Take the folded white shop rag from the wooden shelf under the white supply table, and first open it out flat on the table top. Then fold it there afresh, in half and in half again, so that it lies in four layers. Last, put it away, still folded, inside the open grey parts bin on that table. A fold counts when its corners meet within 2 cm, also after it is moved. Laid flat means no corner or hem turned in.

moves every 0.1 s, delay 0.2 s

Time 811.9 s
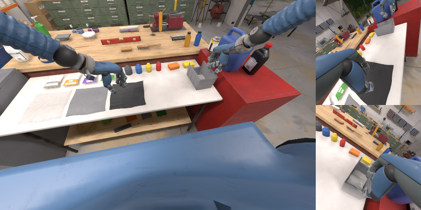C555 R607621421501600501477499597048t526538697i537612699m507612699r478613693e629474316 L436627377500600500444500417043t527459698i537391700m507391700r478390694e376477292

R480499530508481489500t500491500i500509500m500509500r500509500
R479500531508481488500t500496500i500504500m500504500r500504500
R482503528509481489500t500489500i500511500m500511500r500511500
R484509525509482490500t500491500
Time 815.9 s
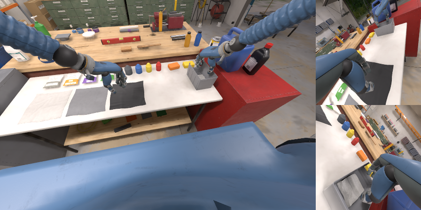C555 R599634442519596521441494581084t527520698i537629700m507629699r478630693e629492330 L437627377500600500444500417043t527459698i537391700m507391700r478390694e376477292

R513482473492517510500t500504500i500495500m500496500r500495500
R516490469491519511500t500507500i500492500m500492500r500492500
R518492467491520511500t499510500i500495500m500491500r500495500
R518493466491519511500t499510500i500492500r500492500
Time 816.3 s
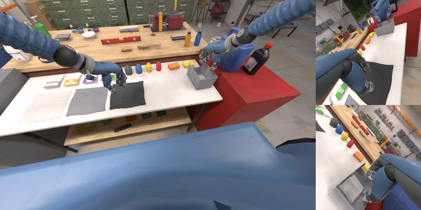C555 R601623434513598514454494588069t527527698i537621700m507622699r478622693e628481324 L437627377500600500444500417043t527459698i537391700m507391700r478390694e376477292

R516494470492517509500t500509500r500495500
R513495476494513507500t500502500i500495500m500496500r500495500
R508497485496508504500t500502500i500497500r500497500
Rt500499500i500499500m500500501
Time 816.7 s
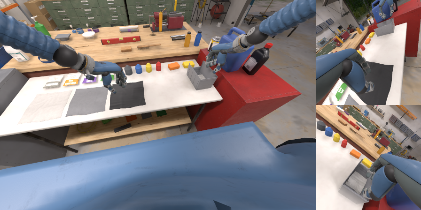C555 R606621424502600503474497597049t526538698i537613700m507613699r478614693e630476317 L436627377500600500444500417043t527459698i537391700m507391700r478390694e376477292

Rt501507499i500496499m500499500
Rt500501500i500499500m499500500
Rt500505499i500497499m500498499
Rt499497501i500502501m500500501
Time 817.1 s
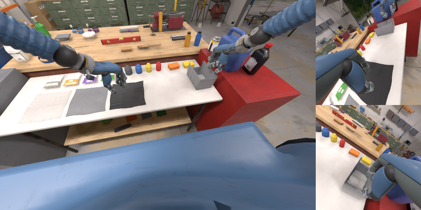C555 R607621421499600501479499598044t527541697i537609699m507611700r478611693e630474316 L436627377500600500444500417043t527459698i537391700m507391700r478390694e376477292

R497500495t500502500i500499500m500499500r500498500
R494504491t500499500i500501500
R490511484t501507499i500496499m500497499r500494500
R487518478t500503500i500497500m500495500
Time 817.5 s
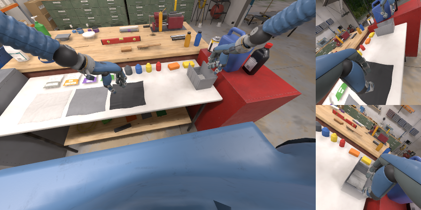C555 R607622421500600501479499598043t527541698i537609699m507611700r478610693e630474316 L436627377500600500444500417043t527459698i537391700m507391700r478390694e376477292

R486524477t500502501
R489528482t499500501i500498501m500496500e501517515
R493530489t500503500i500499500m500499500e504523517
R497530494t501512497i500494499m500497499e506527518
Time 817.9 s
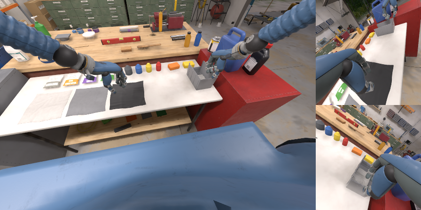C555 R603628415500600501479499598036t527544698i537606699m507606699r478605693e629474317 L436627377500600500444500417043t527459698i537391700m507391700r478390694e376477292

R499528497t500502500i500499500m500499500e506527517
R500522498t500505499i500497500m500498500e505523515
R499514498t499494502i500502501m500501501e503518511
Rt499495501e501512508
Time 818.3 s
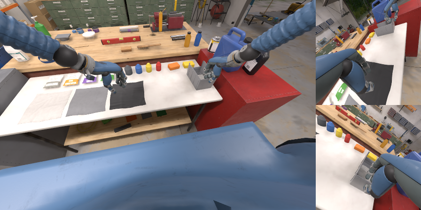C555 R602639413500600500479500598027t527550697i537603699m507603699r478605693e630481321 L437627377500600500444500417043t527459698i537391700m507391700r478390694e376477292

hold
hold
Rt500505500i500495500m500495500r500496500
R500499499
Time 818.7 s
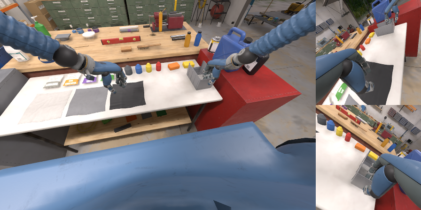C555 R602642413500600501479499598032t526546698i537604700m507604700r478605693e632484323 L436627377500600500444500417043t527459698i537391700m507391700r478390694e376477292

Rt500505500i500494500m500494500r500495500
Rt500504500i500494500m500494500r500496500
Rt500504500i500494500m500494500r500496500
Rt500504500i500494500m500494500r500495500
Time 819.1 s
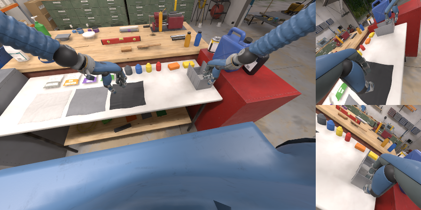C555 R602642413500600501479499598022t526551698i537598700m507598700r478600693e632484323 L436627377500600500444500417043t527459698i537391700m507391700r478390694e376477292

Rt500504500i500494500m500494500r500495500
Rt500504500i500494500m500494500r500495500
Rt500504500i500494500m500494500r500495500
Rt500505500i500498499m500499499r500495500
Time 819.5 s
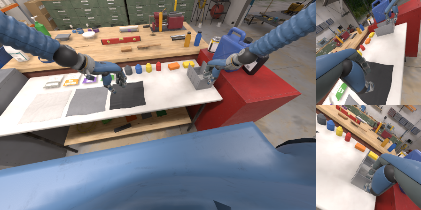C555 R602642413500600501479499598009t527556698i537591700m507591700r478594693e632485323 L436627377500600500444500417043t527459698i537391700m507391700r478390694e376477292

Rt500505500r500495500
Rt500505500r500495500
Rt500504499i500497500m500498500r500493500
Rt501512496i500491498m500495499r500498499
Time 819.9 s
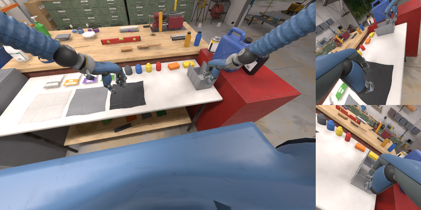C555 R602642413500600501479499598002t527561698i537588699m507589699r478588694e632485323 L436627377500600500444500417043t527459698i537391700m507391700r478390694e376477292

Rt502520492i500486496m501492498r501496498
Rt502523491i499487495m501493497r501496498
Rt502524491i499486495m501493497r500497499
R499497499r500498499
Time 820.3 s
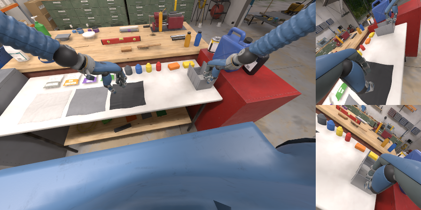C555 R602642413500600501479499598000t527562698i537585700m507586699r478586693e632485323 L436627377500600500444500417043t527459698i537391700m507391700r478390694e376477292

Rr500498499
hold
hold
hold
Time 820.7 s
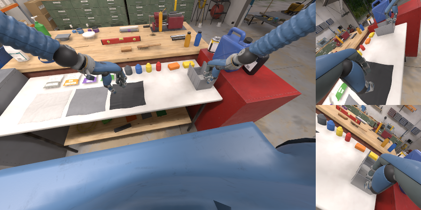C555 R602642413500600501479499598000t527562698i537585700m507585699r478585693e632485323 L436627377500600500444500417043t527459698i537391700m507391699r478390694e376477292

hold
R499497499
hold
hold
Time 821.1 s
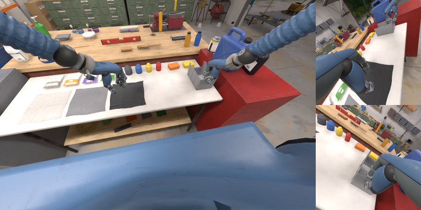C555 R602642413500600501479499598000t527562698i537585700m507585699r478585693e632485323 L436627377500600500444500417043t527459698i537391700m507391700r478390694e376477292

R497497498
R493496497
R484496495500499500500
R475496492500497499500
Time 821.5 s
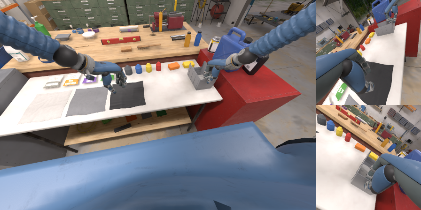C555 R602642413500600501479499598000t527562698i537585700m507585699r478585693e632485323 L436627377500600500444500417043t527459698i537391700m507391700r478390694e376477292

R466497489500494499500
R461497487500493499500
R459498486499492500500
R458498486499491500500
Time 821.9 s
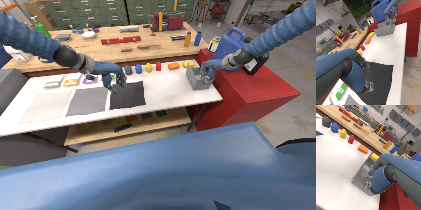C555 R594641411500600501476499597000t527562698i537586700m508584699r478583692e628483324 L436627377500600500444500417043t527459698i537391700m507391700r478390694e376477292

R458497486499491500500
R458497486500491500500i499485494
R458497486500491500500
R457497486500491501500
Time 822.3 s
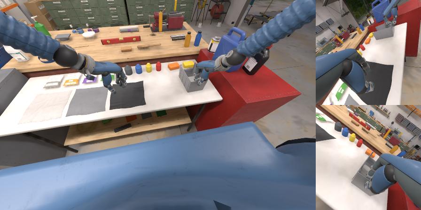C555 R580641406500600500467500594000t527562698i537586700m508584699r478583692e622481327 L437627377500600500444500417043t527459698i537391700m507391700r478390694e376477292

R458498486500491501500m500496499e484504512
R457498486499492501500e483504512
R458498486499492500500e481504512
R457497487500492500500e480504512
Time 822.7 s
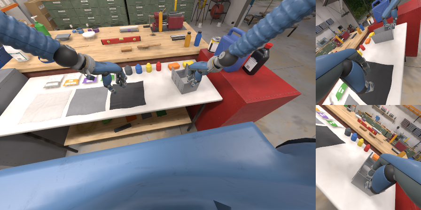C555 R566641402500600501458499591000t527562698i536586700m507584699r478583692e617480329 L437627377500600500444500417043t527459698i537391700m507391700r478390694e377477292

R458497486500491500500
R458498486500491501500
R458498486500491501500
R458498487500491501500
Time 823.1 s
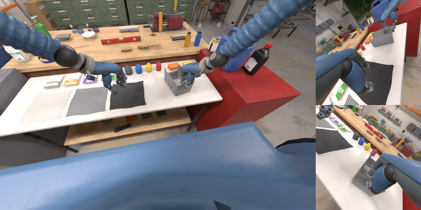C555 R553641398501600500450500586000t527562698i536586700m507584699r478583692e610479332 L437627377500600500444500417043t527459698i537391700m507391700r478390694e377477293

R457497486500491501500
R459497486500492500500
R465498488500493500500
R475498491500495500500
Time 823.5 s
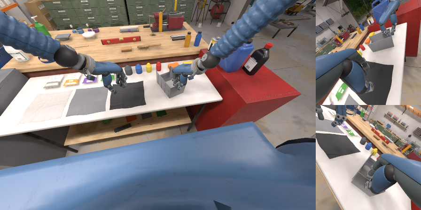C555 R539641394500600500442500581000t527562698i536586700m507583699r478583692e603479335 L437627377500600500444500417043t527459698i537391700m507391700r478390694e377477293

R485498494
hold
R498498498500499501500
R500498499
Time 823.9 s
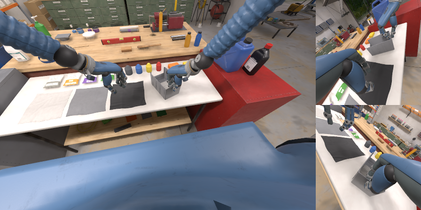C555 R531641391501600500438500578000t527562698i536586700m507584699r478583692e596479337 L437627377500600500444500417043t527459698i537391700m507391700r478390694e377477293

hold
hold
hold
hold
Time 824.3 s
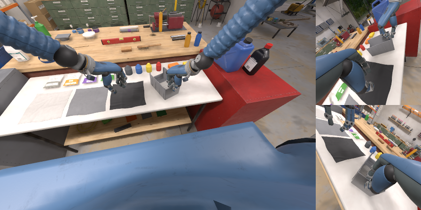C555 R531642391500600500437500578000t527562698i536586700m507584699r478583692e597479337 L437627377500600500444500417043t527459698i537391700m507391700r478390694e377477293

R500499499t501523492i500484494
hold
hold
hold
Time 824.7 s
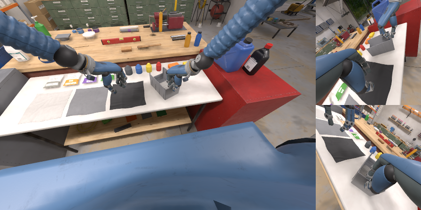C555 R531642391500600500437499578000t527562698i537586700m507584699r478583692e597480337 L437627377500600500444500417043t527459698i537391700m507391700r478390694e377477293

hold
R500498499
R500499499t501518494i499488495m500497498
Rt500506498i500496498m500499499
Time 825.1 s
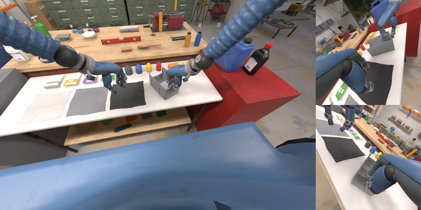C555 R531642391500600500437499578000t527562698i538585700m507584699r478583692e597480337 L437627377500600500444500417043t527459698i537391700m507391700r478390694e377477293

Rt500499500i500501500m500501500r500501500
Rt500498500i500502500m500502500r500503500
Rt500497500i500503500m500503500r500504500
Rt500496500i500504500m500504500r500505500
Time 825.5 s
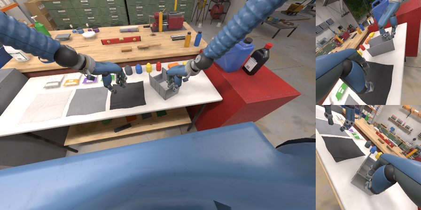C555 R531642392500600500437500578000t527560698i538586700m507585699r478584692e597480337 L437627377500600500444500417043t527459698i537391700m507391700r478390694e377477293

Rt499488500i500513500m500513500r500512500
Ri499514500m500514500r500512501
Rt499493500i499510500m500512500r500512501
Rt500498500r500507501
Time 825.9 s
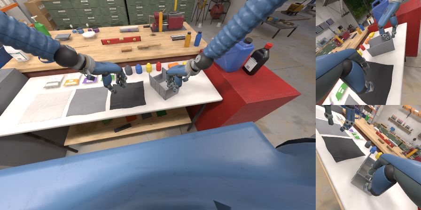C555 R531642392500600500437500578017t527552698i538595700m507594699r478593692e597480337 L437627377500600500444500417043t527459698i537391700m507391700r478390694e377477293

hold
hold
R500497499i500501500r500501500
R500493499
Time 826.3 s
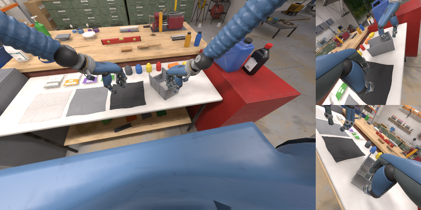C555 R531642392500600500437500578029t527547698i537602700m507603699r478603694e597480337 L437627377500600500444500417043t527459698i537391700m507391700r478390694e377477293

R500486499t500499500i500501500m500501500r500501500
R500478498i500501500r500501500
R500470499t500497500i500502500m500502500r500502500
R500466502500501500500t500498500
